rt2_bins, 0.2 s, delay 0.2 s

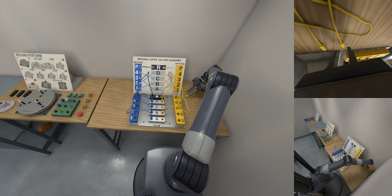R 592 -158 50, -20 53 -82, -94 -34 0, 30. Base. Camera 18 157 662, 63 4 -78, 6 -100 0

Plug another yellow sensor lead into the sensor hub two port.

0 128 130 120 128 128 129 186 128 128 128
